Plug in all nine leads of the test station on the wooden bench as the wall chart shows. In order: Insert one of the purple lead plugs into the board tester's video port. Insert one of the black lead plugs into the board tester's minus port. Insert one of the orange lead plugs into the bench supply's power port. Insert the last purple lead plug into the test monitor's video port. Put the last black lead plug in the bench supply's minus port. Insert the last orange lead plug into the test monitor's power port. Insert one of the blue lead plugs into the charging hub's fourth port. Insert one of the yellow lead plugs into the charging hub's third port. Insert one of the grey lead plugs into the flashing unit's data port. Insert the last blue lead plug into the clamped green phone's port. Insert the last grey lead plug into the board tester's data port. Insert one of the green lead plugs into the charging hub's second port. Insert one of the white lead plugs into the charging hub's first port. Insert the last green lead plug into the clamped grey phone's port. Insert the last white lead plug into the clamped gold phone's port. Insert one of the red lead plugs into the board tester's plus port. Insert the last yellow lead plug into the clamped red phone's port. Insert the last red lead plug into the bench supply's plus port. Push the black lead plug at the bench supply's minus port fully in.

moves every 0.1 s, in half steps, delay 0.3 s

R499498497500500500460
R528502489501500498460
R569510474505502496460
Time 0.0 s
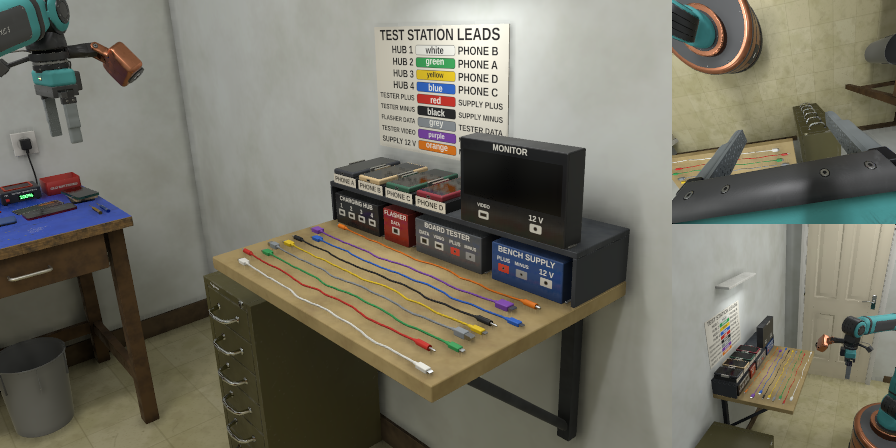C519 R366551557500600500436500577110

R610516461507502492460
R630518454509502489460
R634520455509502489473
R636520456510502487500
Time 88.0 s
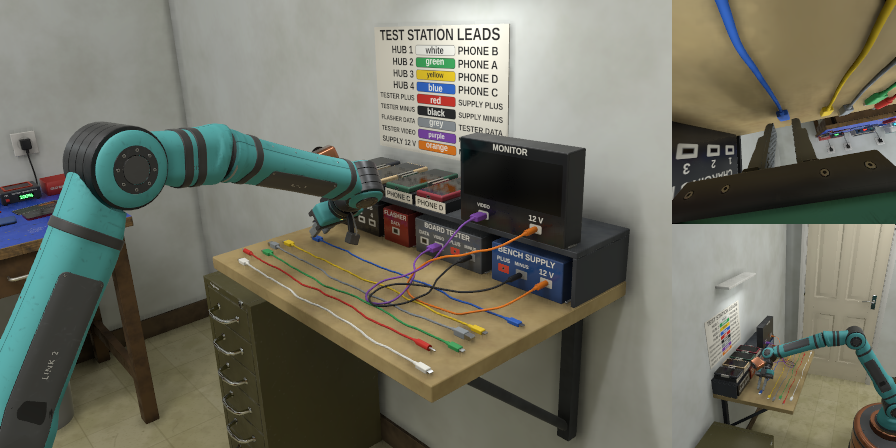C519 R480627610455564562420500441022

hold
hold
R499496497500500500477
hold
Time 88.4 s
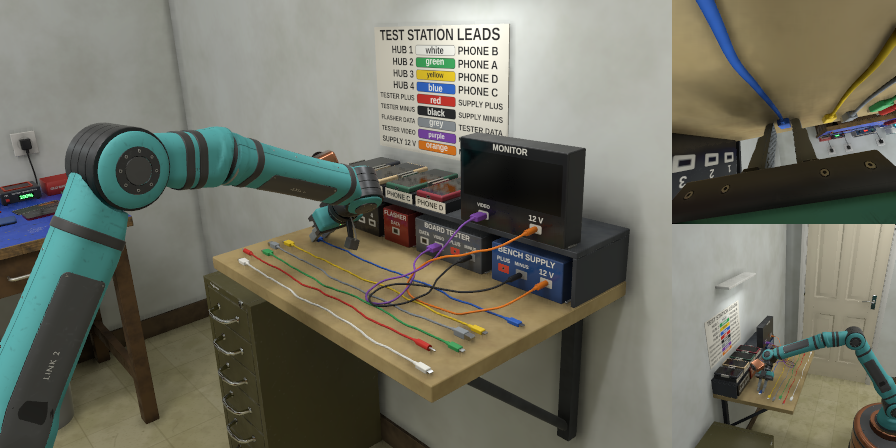C519 R480629611455564562419500441022

hold
hold
R501486498500504500500
R502464497500510500500
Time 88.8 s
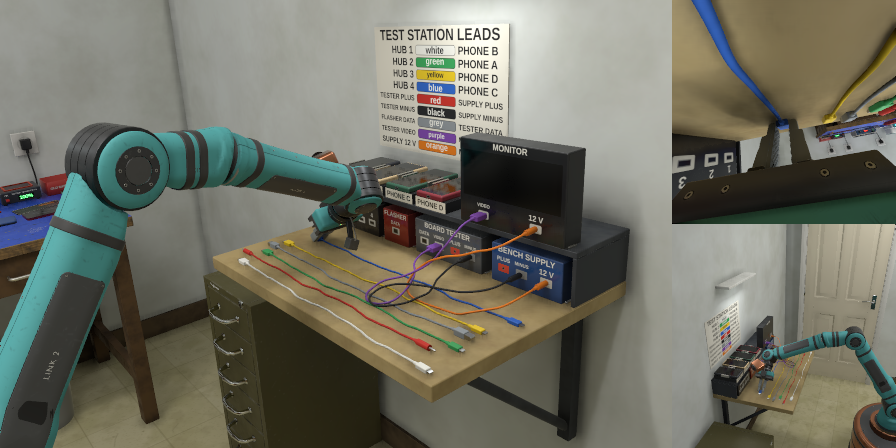C519 R480629611455564562419500441015

R503444495500522500500
R504434493500534500500
R507440492500542500500
R511450490500546500500
R513460489501548498500
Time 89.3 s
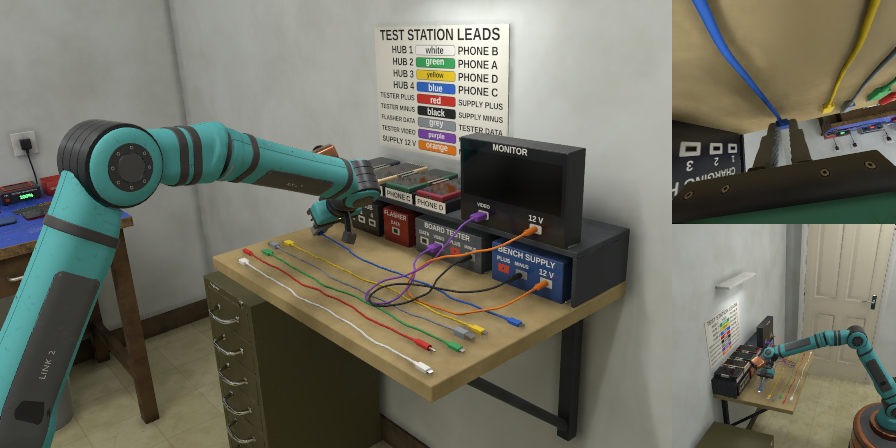C519 R480624610459564565415500447015

R513466489501548498500
R513472489501548498500
R513476489501548498500
R516478489501548498500
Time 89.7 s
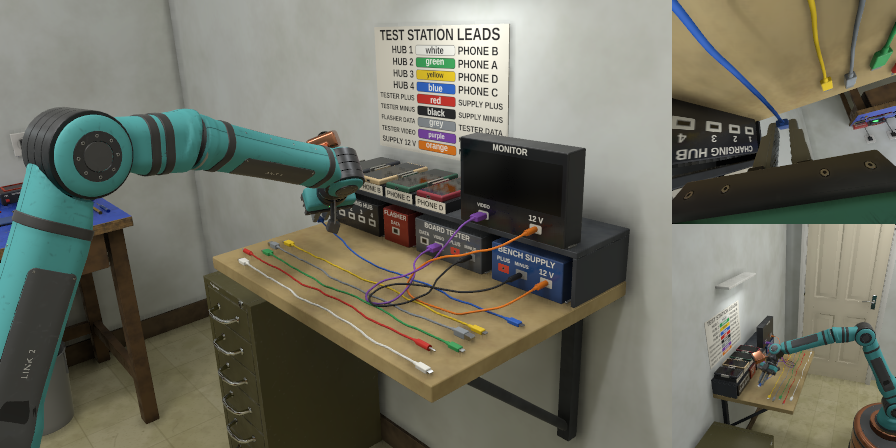C519 R482616609477564573405499470015

R516482489501548498500
R517484487500548500500
R517488487498548499500
R519488488498548499500
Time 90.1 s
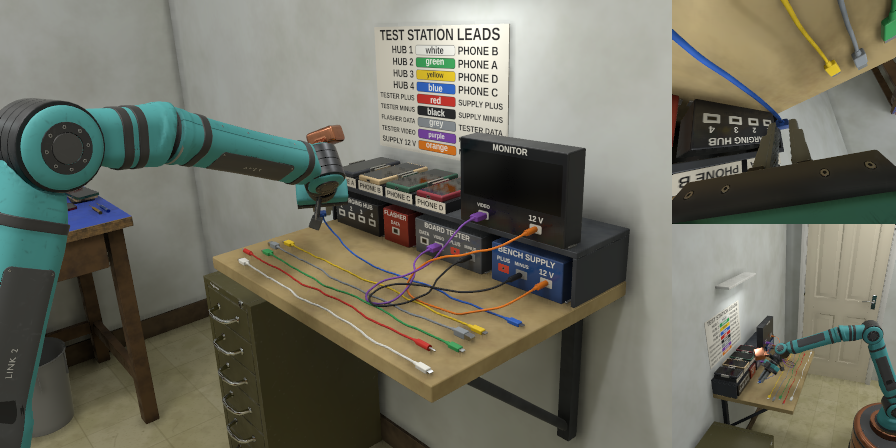C519 R484613608497564577400500497015

R521490489498548499500
R522492490499548497500
R525494489501548498500
R526496488501548498500
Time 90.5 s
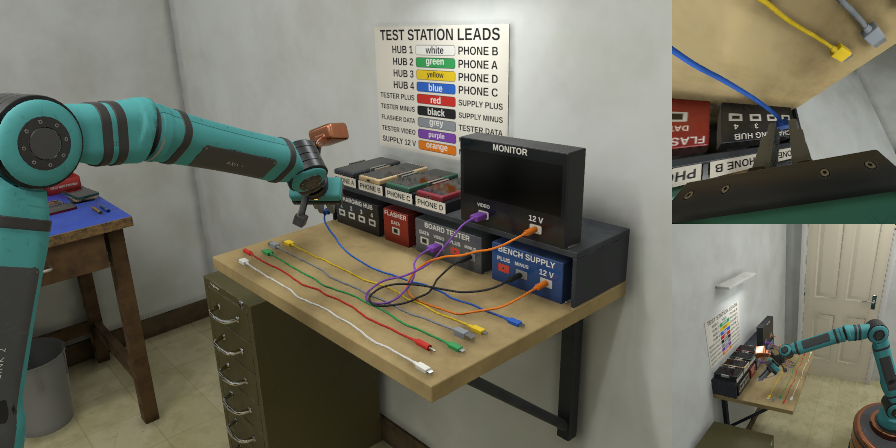C519 R487611606518565574403499524015

R528500489500546500500
R531504491498544499500
R536508491498544499500
R540512491500544500500
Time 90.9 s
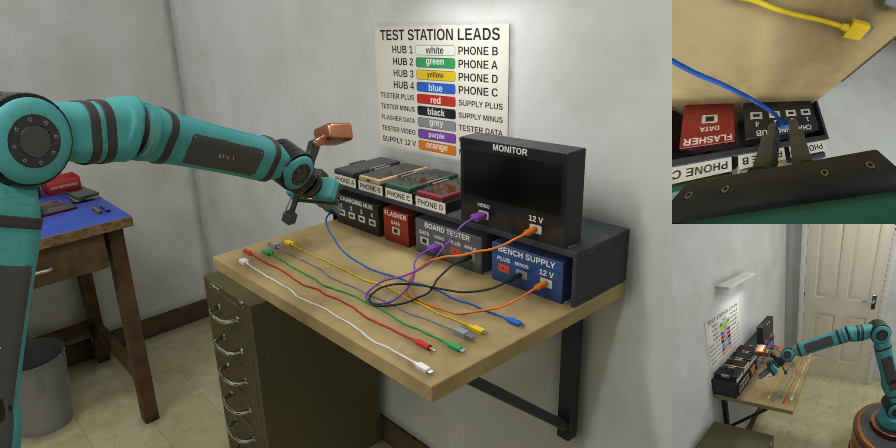C519 R492611604538564567413499550015

R540512491501546498500
R541512490501544498500
R530508492501532498500
hold
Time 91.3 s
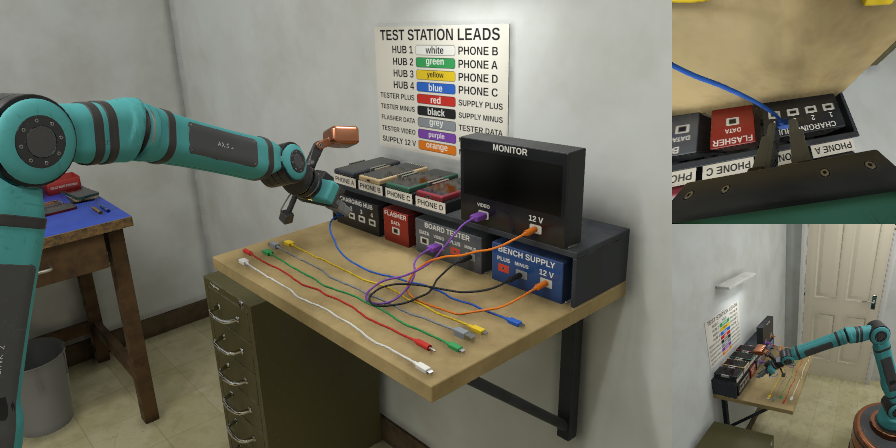C519 R497613603552565555428499569015

hold
hold
hold
R507518509501500498500
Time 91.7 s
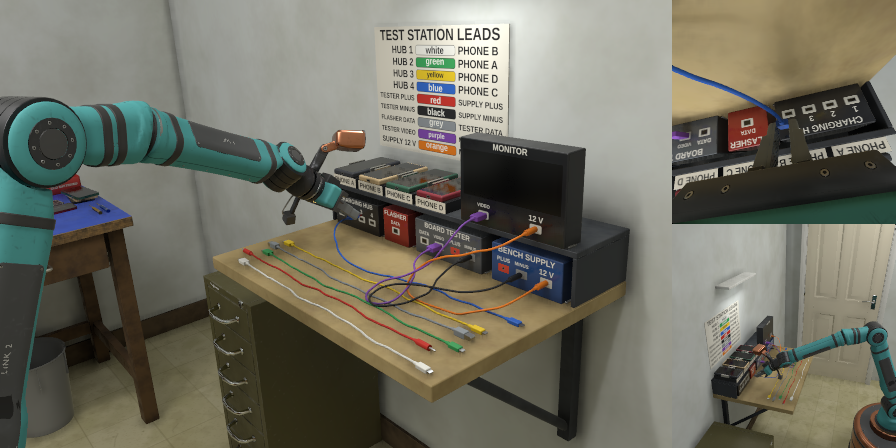C519 R502614602561564546441500580015

R514538520502500497500
R521548527
R523542528502502497500
R521522520
R519510516
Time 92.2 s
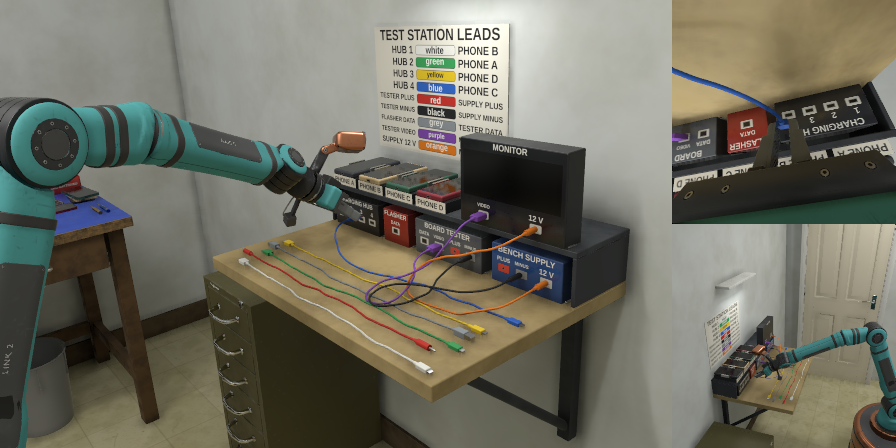C519 R503617604562564546441500581015

R515500509501500498500
R512496507
R509496505
R509498505
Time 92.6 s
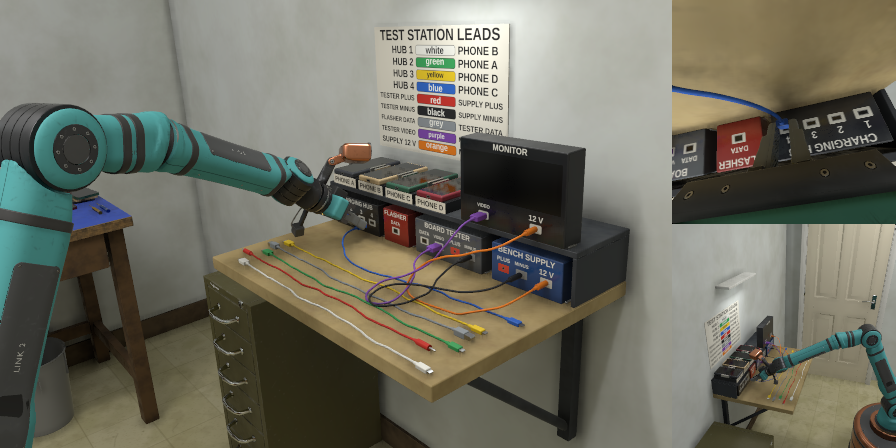C519 R506623608563563546441500581015

R511498504
R511496504
R513496505
R512498507
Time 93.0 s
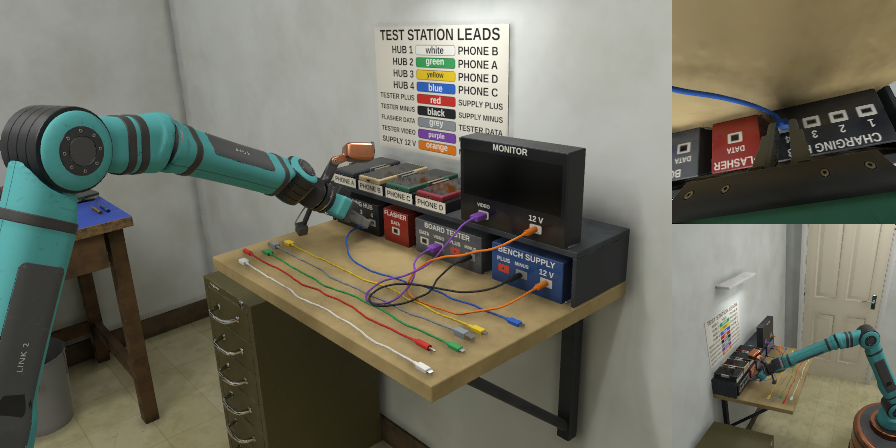C519 R508623609564562546441500581015

R515498509
R515498509
hold
R510498503
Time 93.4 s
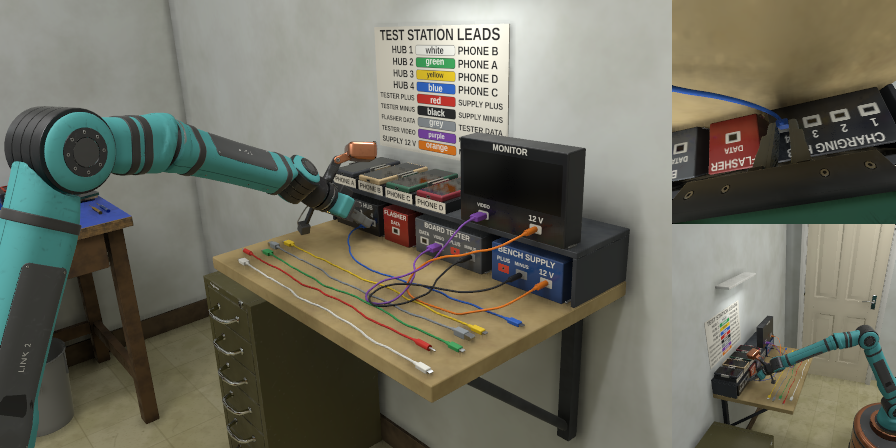C519 R509623610563563546441500581015

hold
hold
R503498499
R498498496
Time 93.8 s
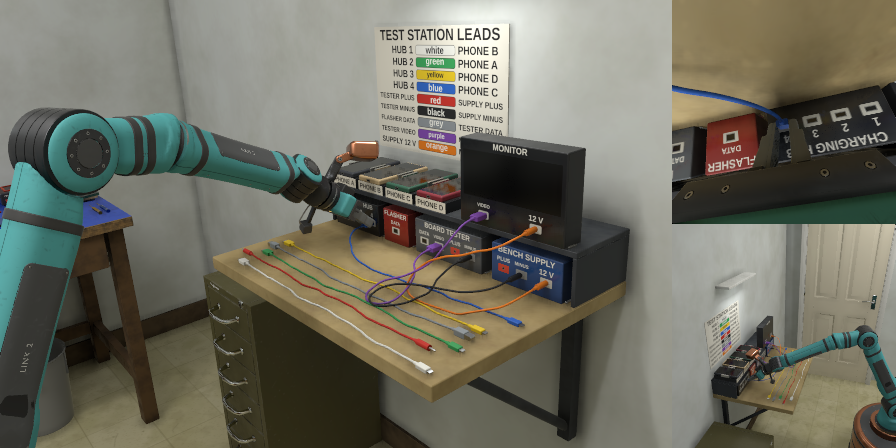C519 R510623611563563545441500581015

R496498495
hold
hold
hold
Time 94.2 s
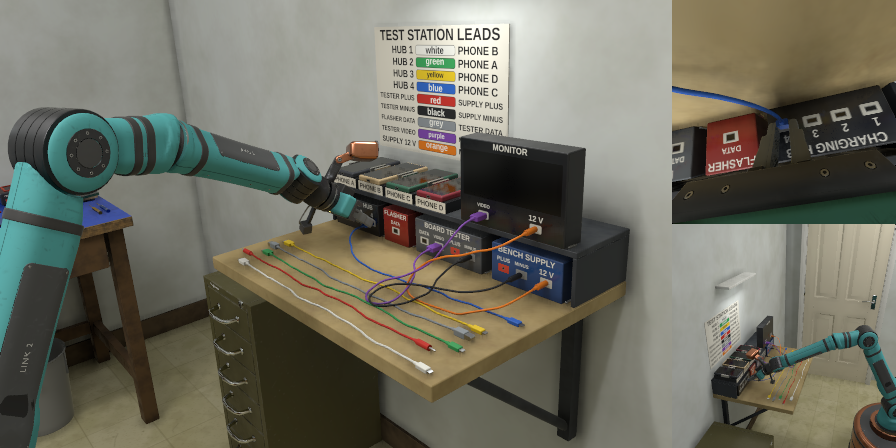C519 R510623611563562546441500581015

R500498496
R500498496499500502510
R500498496499500502509
R496492495
R483478485
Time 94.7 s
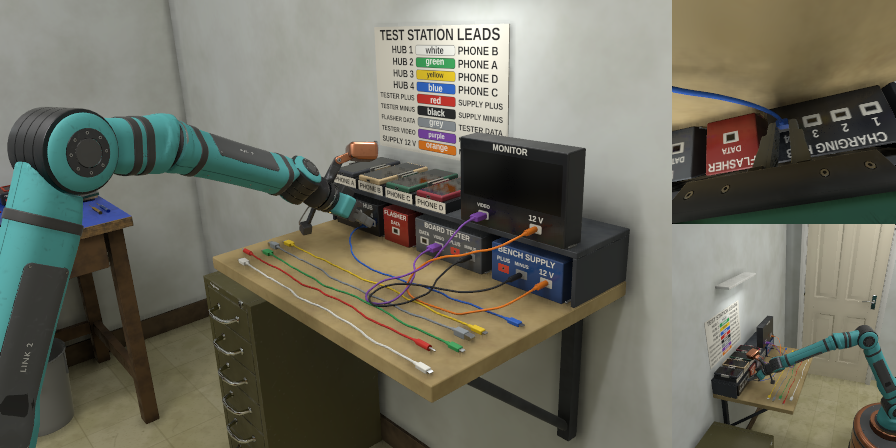C519 R510623611564562546441500581018

R464460471
R440438452
R423426442500496500500
R417428443500484500500
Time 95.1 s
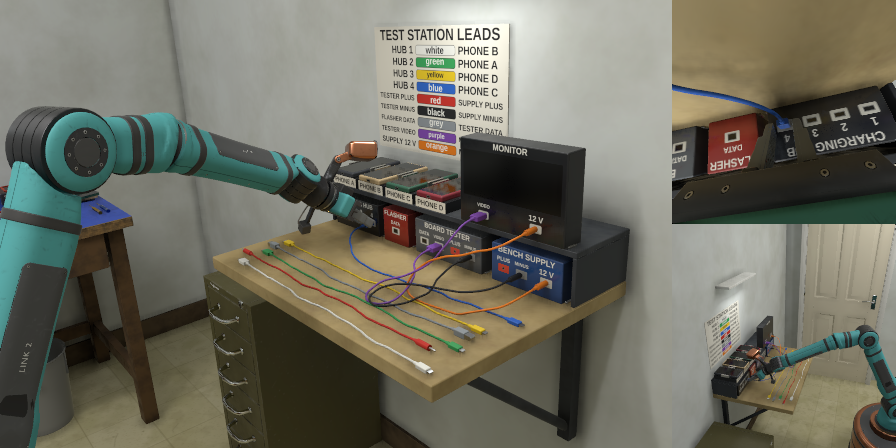C519 R509622610563562546441500581024

R423440454500470500500
R439460470499460502500
R453474481499458502500
R464484490501460503500
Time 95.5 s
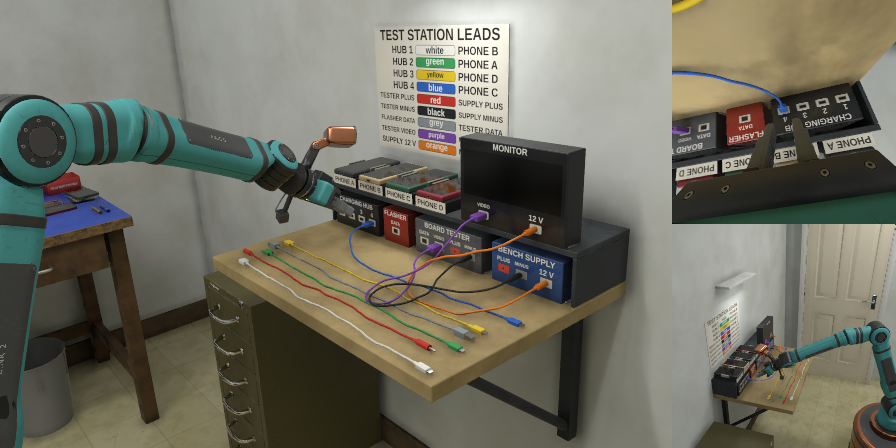C519 R497611601561562549438500578024

R469488493502460501500
R473490495502460501500
R474490496500458500500
R473492498500458500500
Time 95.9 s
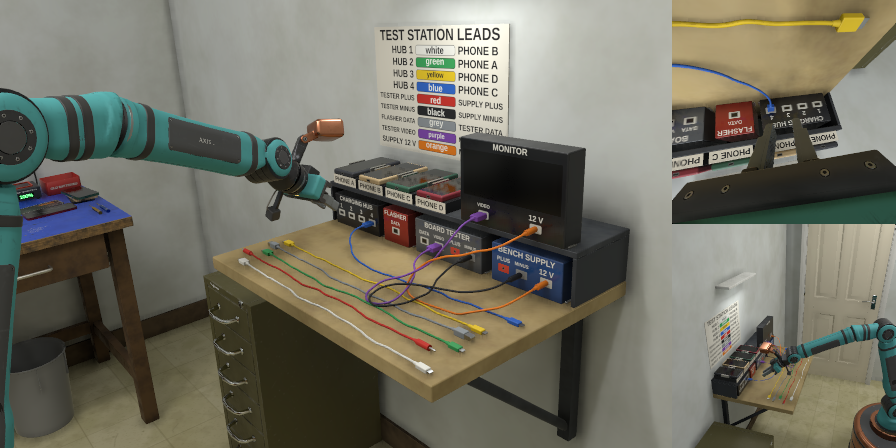C519 R489607599548563561421500562024

R472492500500454500500
R469492500502452501500
R469492500502450501500
R471494501502450501500
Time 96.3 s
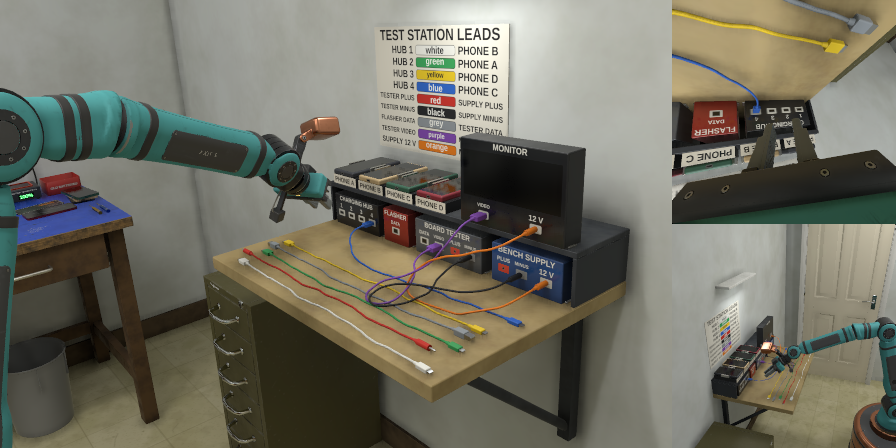C519 R484606598533563570409500542024

R472494500500448500500
R473496502499448502500
R474494501499448502500
R472498500499450502500
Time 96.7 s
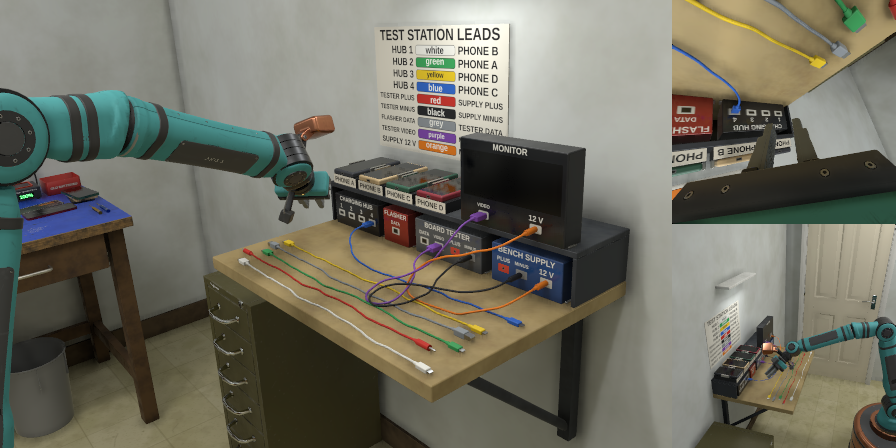C519 R480605599512563577401500516024

R472500500500450500500
R471500499500450500500
R472502500499448502500
R471508501497448501500
